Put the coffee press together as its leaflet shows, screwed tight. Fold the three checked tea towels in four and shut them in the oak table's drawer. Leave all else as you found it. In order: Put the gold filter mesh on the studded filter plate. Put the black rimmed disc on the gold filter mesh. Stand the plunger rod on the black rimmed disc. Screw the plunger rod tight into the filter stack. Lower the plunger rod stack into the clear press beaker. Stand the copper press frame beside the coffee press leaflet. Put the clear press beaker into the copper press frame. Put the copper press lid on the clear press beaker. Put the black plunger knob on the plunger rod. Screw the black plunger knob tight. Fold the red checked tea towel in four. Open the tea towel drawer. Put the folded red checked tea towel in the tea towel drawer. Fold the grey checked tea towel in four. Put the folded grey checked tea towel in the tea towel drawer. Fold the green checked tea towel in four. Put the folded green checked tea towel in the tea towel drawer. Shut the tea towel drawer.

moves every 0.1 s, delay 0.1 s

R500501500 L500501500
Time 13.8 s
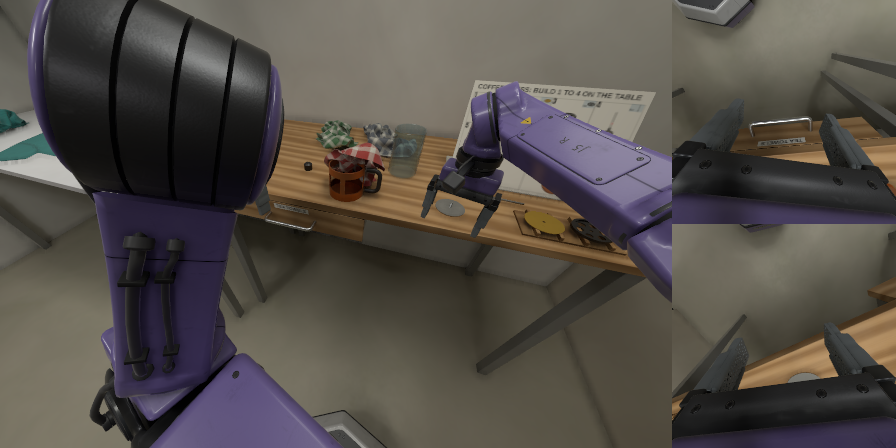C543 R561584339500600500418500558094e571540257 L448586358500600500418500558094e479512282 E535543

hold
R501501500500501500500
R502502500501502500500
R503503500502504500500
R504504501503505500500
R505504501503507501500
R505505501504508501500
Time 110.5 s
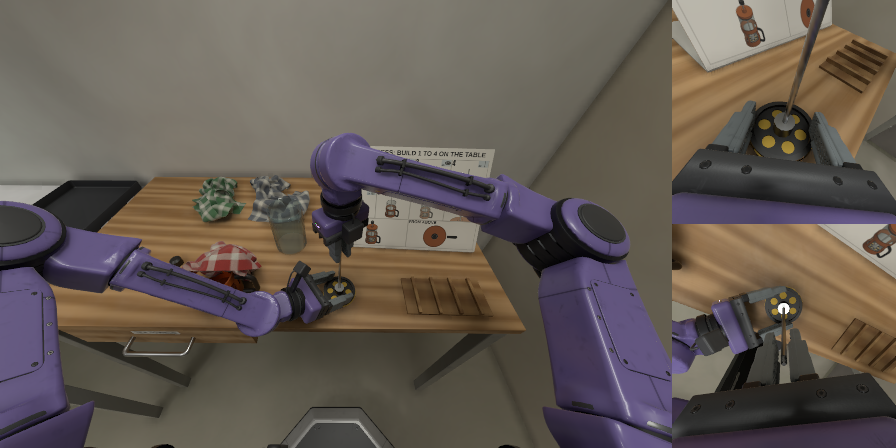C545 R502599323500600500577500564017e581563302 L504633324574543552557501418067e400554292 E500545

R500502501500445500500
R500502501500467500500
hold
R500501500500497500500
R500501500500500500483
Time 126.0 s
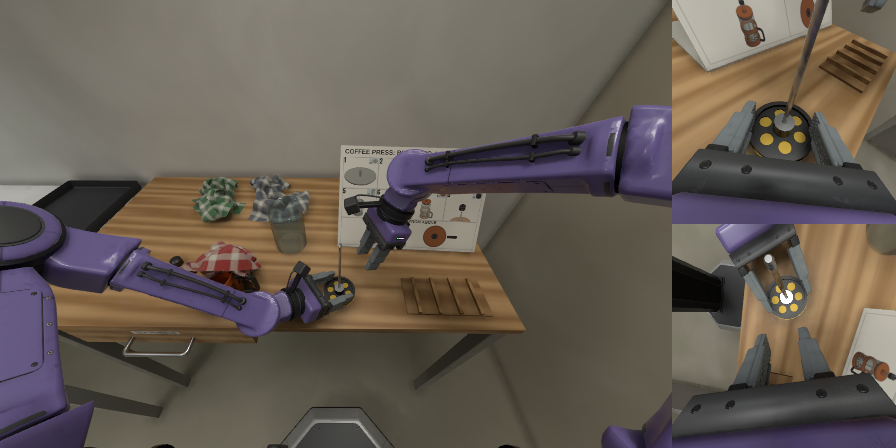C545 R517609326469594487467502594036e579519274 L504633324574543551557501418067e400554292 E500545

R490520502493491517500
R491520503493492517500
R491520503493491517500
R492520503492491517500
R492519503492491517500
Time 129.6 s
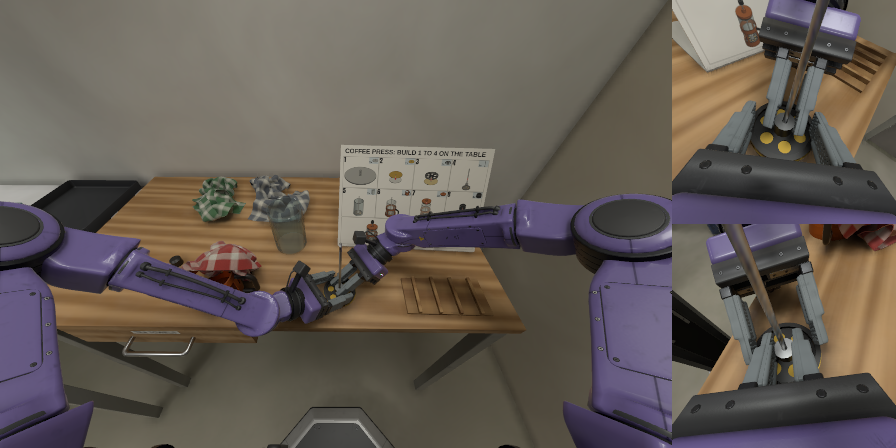C545 R500634322427558463455500589023e592555296 L504633324574543551557501418067e400554292 E500545

R499501502500509500500
R499501502500509500500
R500501502500510500500
R500501501500509500500
R500501501500507500500
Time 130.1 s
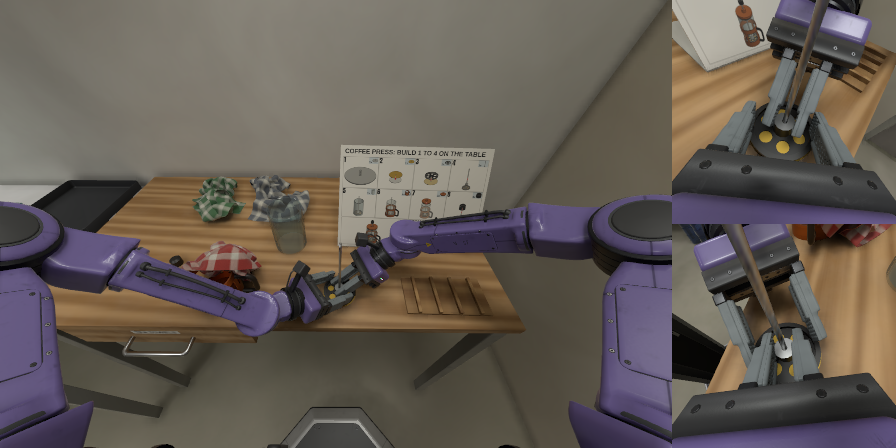C545 R500634322423558473467500594023e595554294 L504633324574543551557501418067e400554292 E500545

hold
hold
hold
R499501501500502500500
R499501501500504500500
R499501501500506500500
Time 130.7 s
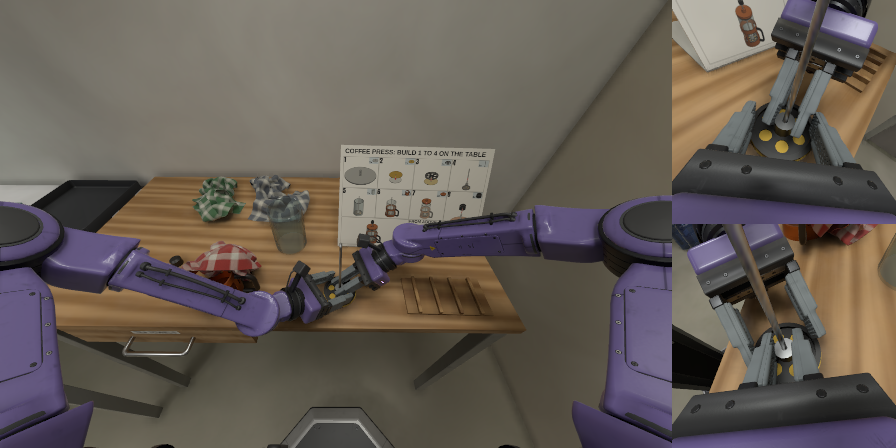C545 R500634322421558478473500596023e597553293 L504633324574543551557501418067e400554292 E500545

R499501501500507500500
R500501501500507500500
R500501501500507500500
R500501501500507500500
R500501500500506500500
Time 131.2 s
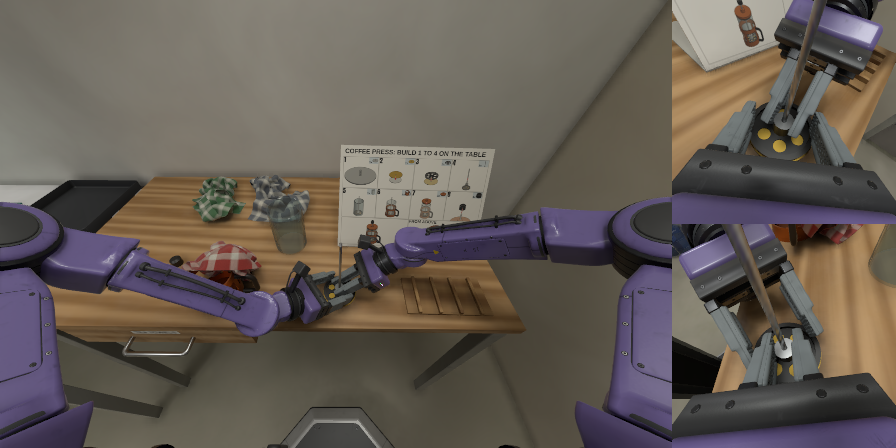C545 R500634322420558484481500598023e599552291 L504633324574543551556501417067e400554292 E500545

hold
R499501500
hold
hold
R499501500500501500510
R499501500500501500508
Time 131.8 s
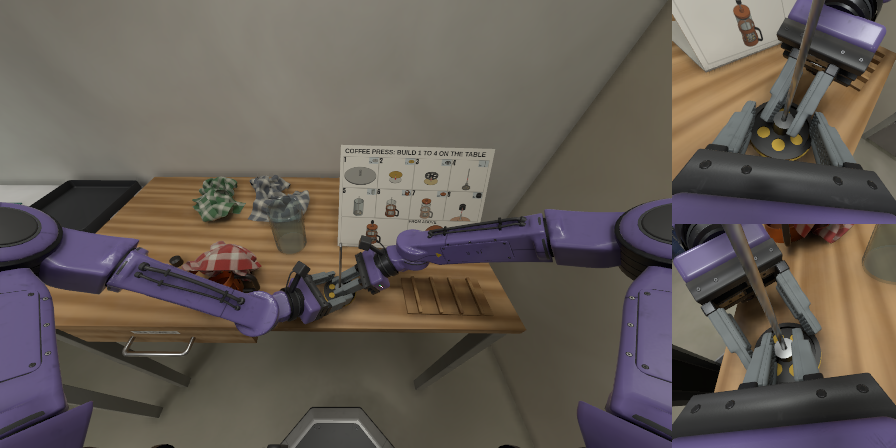C545 R500634322419558488485500599022e599552291 L504633323575543550556501417067e399554291 E500545

hold
hold
R503498499
R510492500500501501500
R517486501
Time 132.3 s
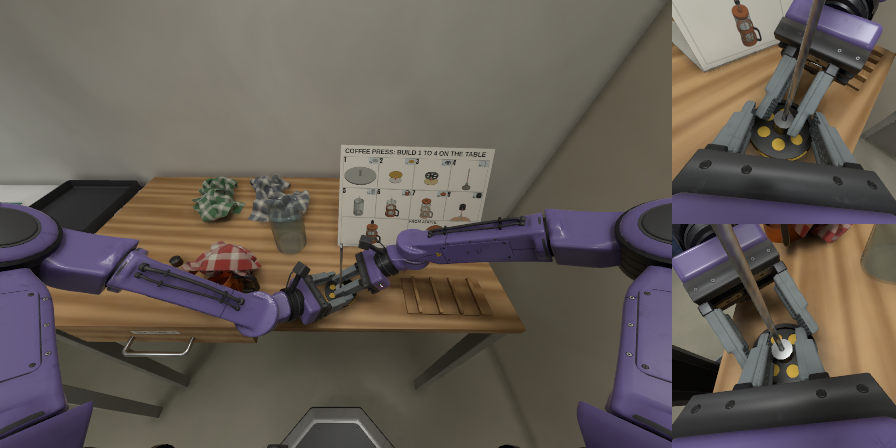C545 R500633323419558488486500599029e600552291 L504633323575543550555501417068e399554291 E500545

R522482501
R526480504500502501526
R530478511499503503500
R534475515499504505500 L497501504
R538473520499506507500 L499495502
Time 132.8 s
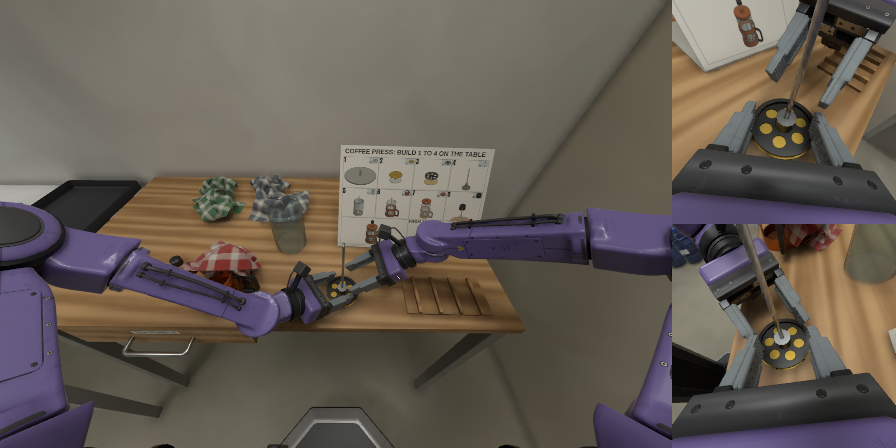C545 R510625325417556491489500599056e606549284 L504633324574543551556501417067e400554292 E500545

R538473522499506507500 L500489500
R538473522499506507500 L501484500
R526474523499506507538 L501479500499499500461
R505475525500507509500 L502473502
R486476527501507510500 L503468502
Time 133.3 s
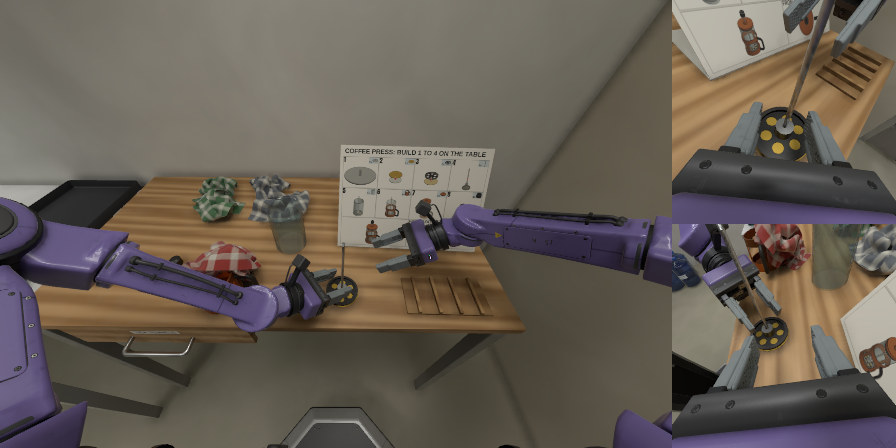C545 R525613335411546498498500600080e615550274 L504627324574544551557500418037e400550289 E500545

R476477529501507510500 L503465503e503469483
R474477529501507510500e493510515 L503464503e504468481
R474477529501507511500 L504464503
R475477528501507511500 L505464502500499500500
R475477529501507511500 L505464503
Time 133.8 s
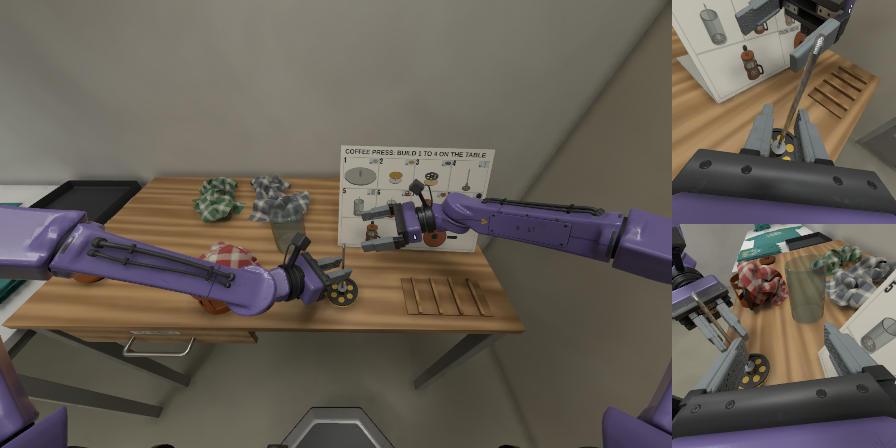C545 R515603347406532508508500600094e613553279 L505612325573544551558499418028e401537282 E500545

R475477529501508511500 L504465502
R474477529501508511500 L502468502
R479481524501507509500 L500476500
R487489514 L500486500
R495496505
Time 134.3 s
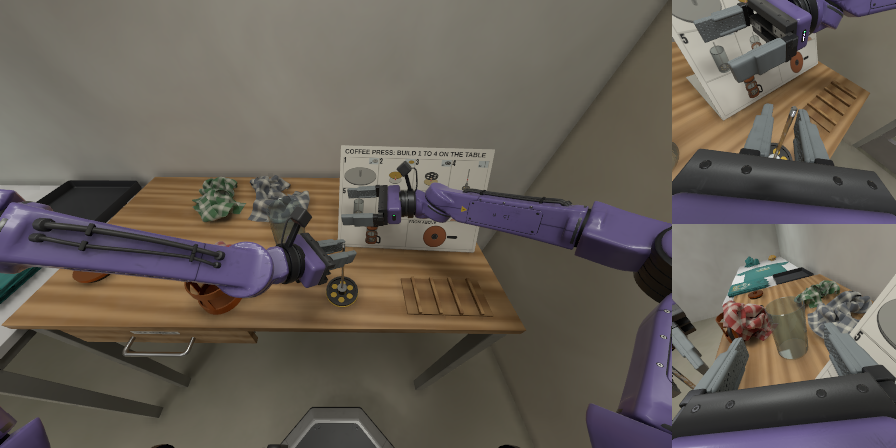C545 R505593358403518518518500598094e608557286 L506598326573544552558499419028e402527272 E500545

hold
hold
hold
L501500500
L503499500500501500500
L505498499
